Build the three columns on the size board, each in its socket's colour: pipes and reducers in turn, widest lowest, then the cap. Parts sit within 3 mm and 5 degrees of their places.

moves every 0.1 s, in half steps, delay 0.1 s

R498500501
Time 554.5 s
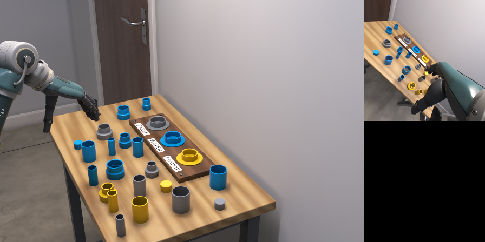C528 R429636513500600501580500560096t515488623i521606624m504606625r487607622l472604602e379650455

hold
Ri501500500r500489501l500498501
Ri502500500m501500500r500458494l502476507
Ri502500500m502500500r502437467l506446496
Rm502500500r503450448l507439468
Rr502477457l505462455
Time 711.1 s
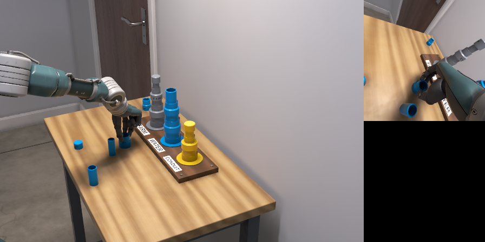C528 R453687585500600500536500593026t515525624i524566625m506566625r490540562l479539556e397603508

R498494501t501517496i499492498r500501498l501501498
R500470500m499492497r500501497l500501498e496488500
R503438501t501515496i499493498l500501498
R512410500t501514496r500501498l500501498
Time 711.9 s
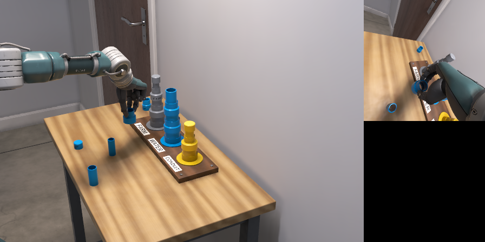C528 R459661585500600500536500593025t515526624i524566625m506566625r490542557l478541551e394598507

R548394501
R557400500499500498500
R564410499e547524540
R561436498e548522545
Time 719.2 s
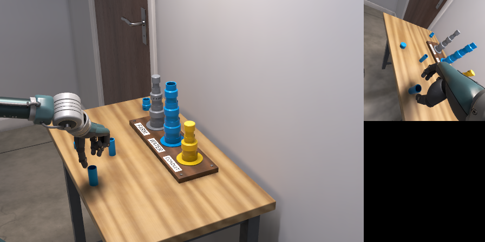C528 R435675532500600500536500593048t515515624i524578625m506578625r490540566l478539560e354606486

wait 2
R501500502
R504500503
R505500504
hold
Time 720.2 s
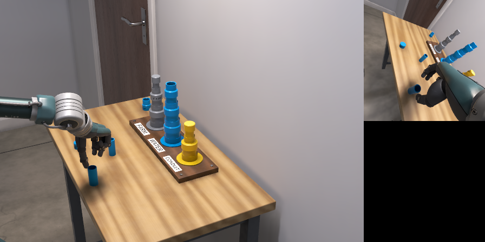C528 R436675532500600500536500593048t515515624i524578625m506578625r490540566l478539560e355606486

R497548499t500512500i500489500m500488500
R497540499t500511500i500489500m500489500
R498524501t500503500i500496500m500494500
Rt500504500i500496500m500496500
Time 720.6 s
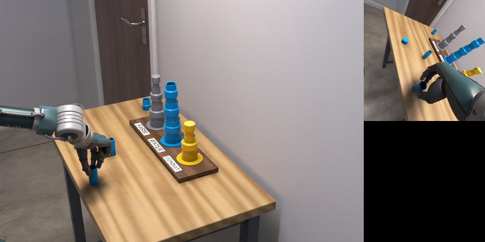C528 R435684532500600500536500593023t515528624i524566625m506565626r490540566l478539560e356609485

Rt501510497i499497499m500496498r500500499l501501499
Rt502521493i498492497m500491496r500500497l501501497
Rt502525490i498490496m500489494
Rt501520493m500490495r500500497l501500497
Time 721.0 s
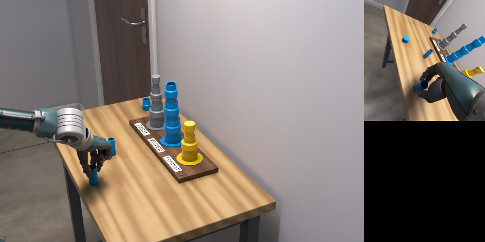C528 R435685532500600500536500593018t516530624i524564625m506563625r490540565l479539558e356610485

Rt501520493i498488497m499488495r500500497l501500498
Rl500500498
Rr500500497l500500498
Rt501519494i498489497m500490496l500500498
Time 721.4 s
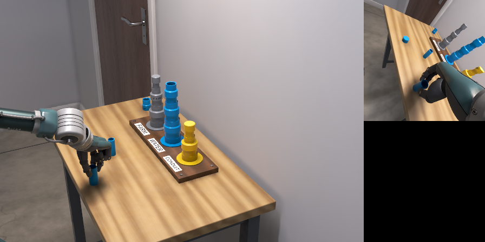C528 R435685532500600500536500593017t516531624i524564625m505562625r490540561l479540555e356610485

R499494503t501518494i499490497r500501497l500501498
R499472503t500517495i499491497m500491497l500501498
R503446505t500516495m500492497r500501498
R517422518t500515496i498492498r500501498l500501499e514474508
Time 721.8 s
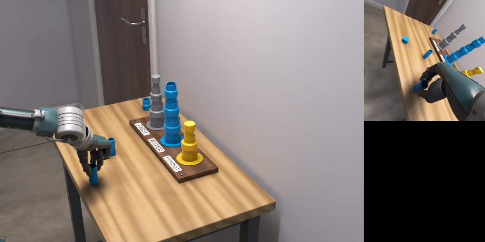C528 R435683532500600500536500593017t516531624i524563625m506562625r490541558l478540553e356609485

R533412534t500514496i499493498l500501499e533470514
R547414547m500493497r500501499e549472519
R555420554t500513496r500502499e560480522
R557424558i499494498e566486525
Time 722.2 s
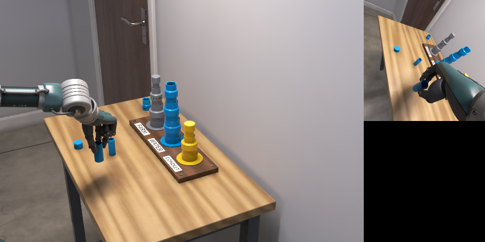C528 R441666537500600500536500593018t515530624i524563625m506562625r490542556l478542551e360603488

R558426559e568486528
R558428559
R560428558500500500500
R560428558t501514496
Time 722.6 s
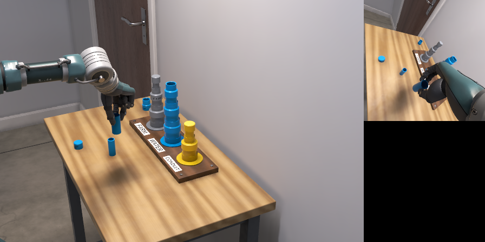C528 R454650549500600500536500593018t515530624i524563625m506562625r490543556l478542551e373599493

R560428558
R560428558i498493498e576504551
R560432558e578508558
R552446553
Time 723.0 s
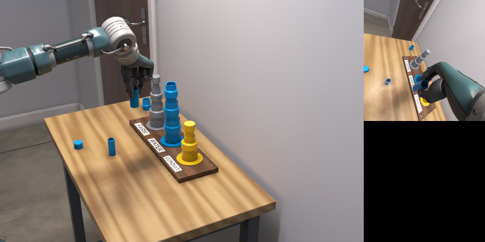C528 R467635561499600500536500593018t515530624i524563625m506562625r490543556l478542551e389599503

R546460546
R543466540e554518552
R539474538e548510554
R535484535e539500549
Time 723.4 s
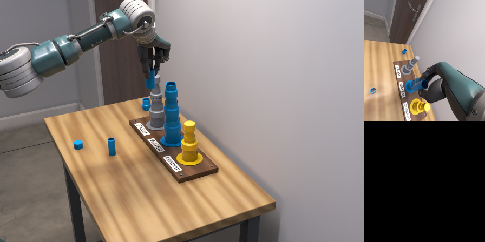C528 R477626571499600500536500593018t515530624i524563625m506562625r490543556l478542551e402603514

R535490533e529484548
R535490533
R535494535
R535500535
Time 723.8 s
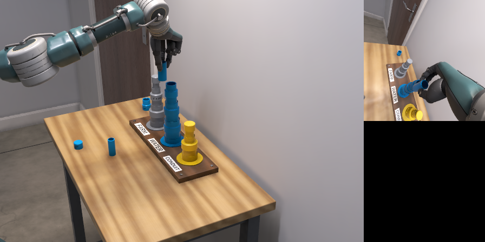C528 R486623578499600500536500593018t515530624i524563625m506562625r490543556l478542551e408599524

R524504528
R509502513
hold
hold
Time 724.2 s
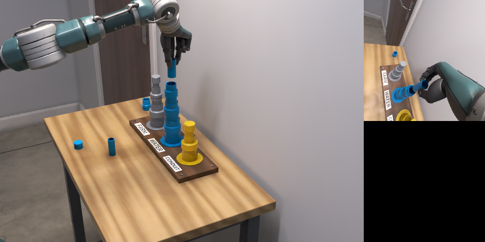C528 R492624584500600500535500594018t515530624i524563625m506562625r490543556l478542551e411594533

R495498498500502500500
hold
R495500498
R489506497
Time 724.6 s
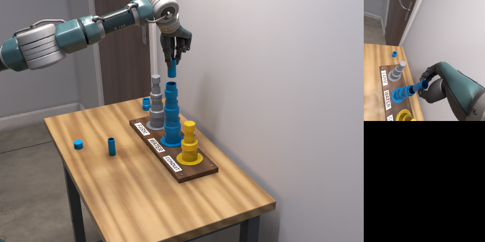C528 R492624584500600500536500593018t515530624i524563625m506562625r490543556l478542551e411594533

R486512496
R489516497
R495514498
R496514500
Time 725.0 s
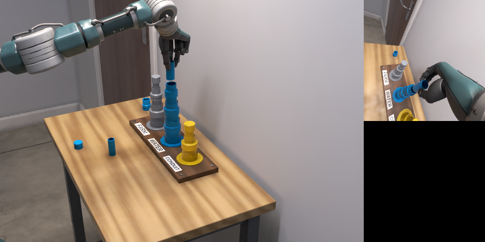C528 R490626584500600500536500593018t515530624i524563625m506562625r490543556l478542551e411596530

R496514500
R495512498
R495512498
R495514498
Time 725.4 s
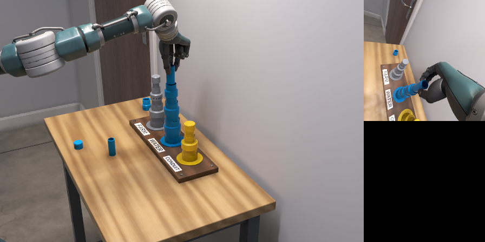C528 R490629584500600500536500593018t515530624i524563625m506562625r490543556l478542551e411598529

R496516497
R498516497
R497514499
R496510500
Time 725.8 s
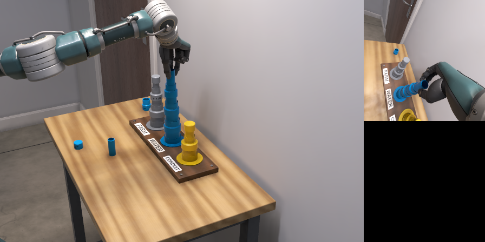C528 R491632583500600500536500593018t515530624i524563625m506562625r490543556l478542551e411600528

hold
hold
R497500499
hold
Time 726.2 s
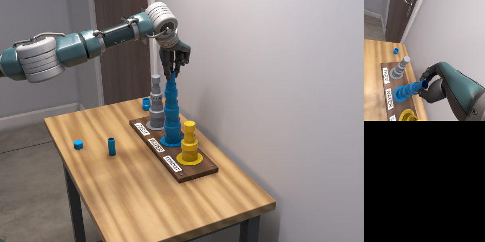C528 R491634583500600500536500593018t515530624i524563625m506562625r490543556l478542551e411601528

R497502499
R497506499
hold
hold
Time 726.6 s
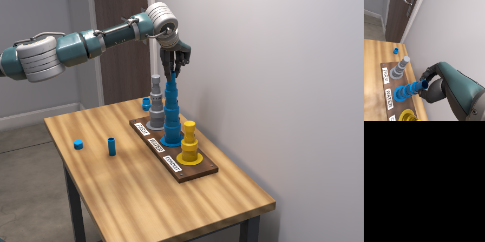C528 R491634583500600500536500593018t515530624i523563625m506562625r490543556l478542551e411601528

R497504499t500512497i499494499m500495499
R497502499t500504499i500498499m500498499
Rt500499500i500501500m500501500
Rt500499500
Rt500499500i500502500m500502500
Rt500498500i500503500m500503500
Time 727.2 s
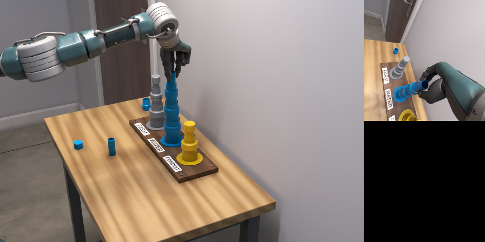C528 R491634583500600500536500593021t515528624i524564625m506563625r490543556l478542551e411600528

Rt500495500i500506500m500507500r500499501l500499501
Rt500491500i500509500m500509500r500499502l500500503
Rt500493500i500507500r500498506l500499503
Rm501504500r500499504l501498506
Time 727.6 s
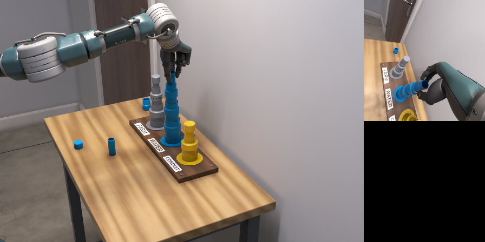C528 R491634583500600500536500593032t515523624i524570625m506570625r490542557l478541552e411601528

R492498498r500499506
Rr500499505l500500503
R492498498r500499503l500500502
Rr500500502
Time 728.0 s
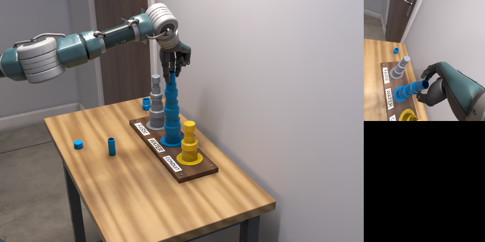C528 R491634583500600500536500593040t514519624i524574625m506574625r490541564l478539558e411601528

hold
hold
R495470498t501497500i500503500m500504500
R495444503t501495500i500505500m500506500
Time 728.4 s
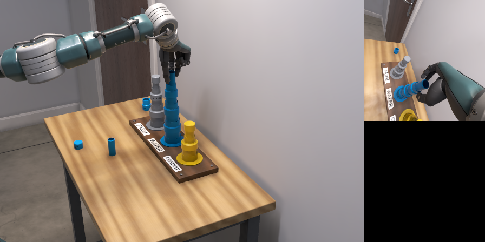C528 R491634583499600500536500593041t514519624i524574625m507574625r490541566l478539559e411601527

R487430526i500505500
R477440549
R468476575t500499500
R464518588e502486515
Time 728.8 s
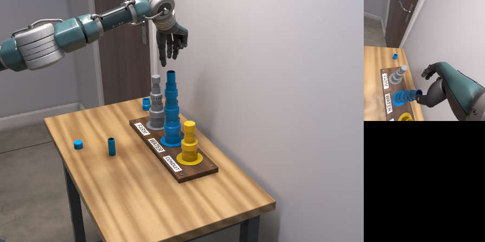C528 R488621590500600500536500593051t515514624i524580625m507580625r490541566l478539559e411594532

R462546592e502492512
R462552592
R463556589
R464556588
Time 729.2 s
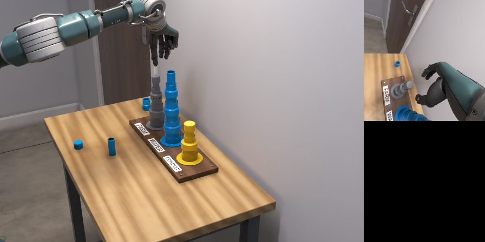C528 R481631610500600499536501593051t515514624i524580625m507580625r490541566l478539559e411591535

R464558588
R465562586
R465566581
R469570576
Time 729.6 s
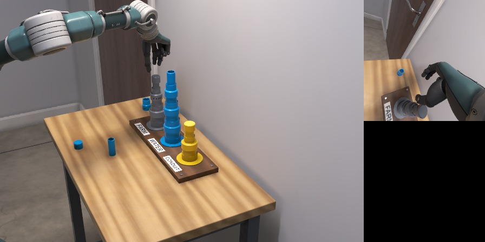C528 R475644628500600499536501593051t515514624i524580625m507580625r490541566l478539559e413589543

R471576571
R473582567
R474586560
R475584555e515516560
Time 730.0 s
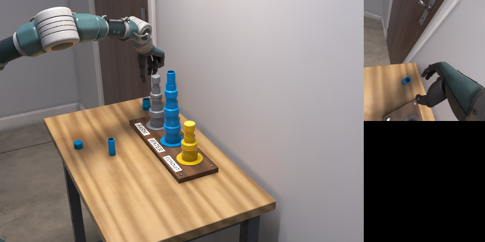C528 R469660643500600500536500593051t515514624i524580625m507580625r490541566l478539559e417590554

R480570543
R485550531
R491526516
hold
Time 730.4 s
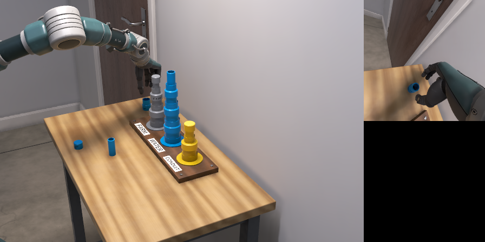C528 R466674652500600500535500594051t515514624i524580625m507580625r490541566l478539559e419593564

R497498499
hold
hold
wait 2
R499498498
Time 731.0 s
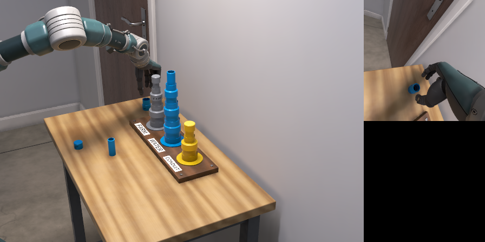C528 R466675652500600500535500594051t515514624i524580625m507580625r490541566l478539559e419593565

hold
hold
hold
R496522500t500506500i500495500m500494500
R496548500t500512500i500489500m500489500
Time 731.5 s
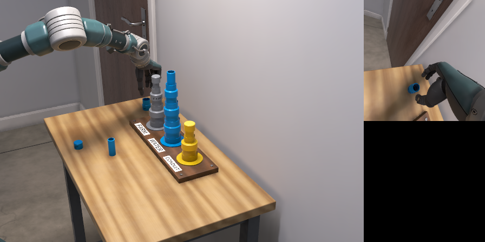C528 R467675652500600500535500593051t515514624i524580625m507580625r490541566l478539559e419593565

R496558500t500512500i500488500m500488500
R497548502t500511500i500488500m500489500
R496526500t500503499i500499499m500498499
R496508500t501512497i499494499m499494498r500500498l501500499
